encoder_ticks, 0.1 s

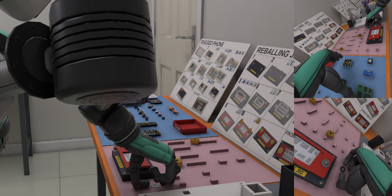R joints 134 44 -121 139 50 -73 105, 459 -87 -5, 4 0 -100, 100 0 4, 10, tips 17 29 106, 18 65 107, 6 43 74, -10 40 66, -21 39 60. L joints 115 97 -91 111 132 -61 -44, 478 321 90, 0 -30 -96, -63 75 -23, 96, tips 15 12 123, 21 -106 124, 4 -106 125, -13 -107 122, -28 -104 102. Torso joints 97. Base. Camera 276 -734 335, 24 95 -21, 97 -25 0
3574,2551,666,3631,2617,1216,3237,10,17,29,106,18,65,107,6,43,74,-10,40,66,-21,39,60,3353,3152,1010,3309,3550,1357,1551,96,15,12,123,21,-106,124,4,-106,125,-13,-107,122,-28,-104,102,97,0,0,2048

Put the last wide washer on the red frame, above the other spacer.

3571,2549,663,3630,2613,1217,3239,5,17,33,107,18,60,108,6,43,74,-10,40,67,-21,39,60,3353,3151,1010,3308,3550,1357,1552,96,15,12,123,21,-106,124,4,-106,125,-13,-107,122,-28,-104,102,96,0,0,2048
